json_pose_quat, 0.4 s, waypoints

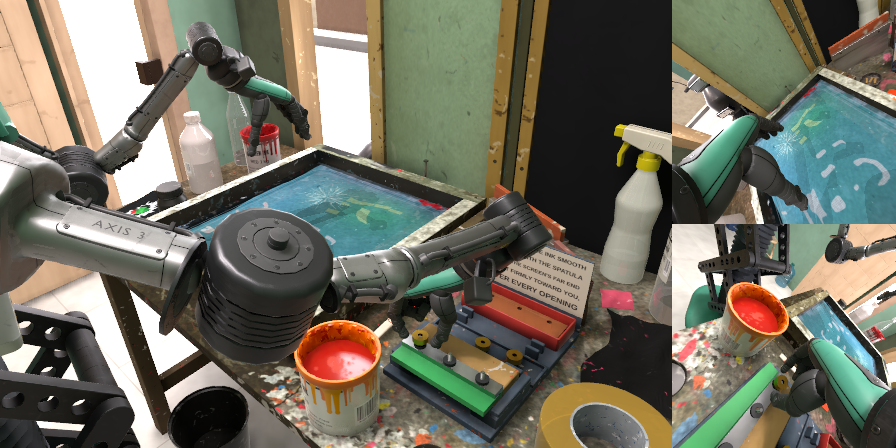R 510 -304 80, 0 3 -100, -47 88 2, 18, tips 15 24 124, 15 70 125, 6 43 74, -10 41 66, -22 39 59. L 556 126 234, 0 0 -100, -100 0 0, 96, tips 15 12 123, 21 -106 124, 4 -106 125, -13 -107 122, -28 -104 102. Base. Camera 118 -705 597, 48 72 -51, 81 -58 -7
{"right": {"position": [0.510, -0.304, 0.080], "rotation": [0.002, -0.242, 0.970, 0.013], "gripper": 0.018, "thumb": [0.015, 0.024, 0.124], "index": [0.015, 0.070, 0.125], "middle": [0.006, 0.043, 0.074], "ring": [-0.010, 0.041, 0.066], "little": [-0.022, 0.039, 0.059]}, "left": {"position": [0.556, 0.126, 0.234], "rotation": [0.001, 0.707, -0.707, -0.001], "gripper": 0.096, "thumb": [0.015, 0.012, 0.123], "index": [0.021, -0.106, 0.124], "middle": [0.004, -0.106, 0.125], "ring": [-0.013, -0.107, 0.122], "little": [-0.028, -0.104, 0.102]}, "base": [0.000, 0.000, 0.000]}

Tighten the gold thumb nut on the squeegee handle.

{"right": {"position": [0.509, -0.304, 0.080], "rotation": [0.001, -0.244, 0.970, 0.010], "gripper": 0.011, "thumb": [0.015, 0.029, 0.124], "index": [0.015, 0.066, 0.125], "middle": [0.006, 0.044, 0.074]}, "left": {"position": [0.556, 0.125, 0.234]}}
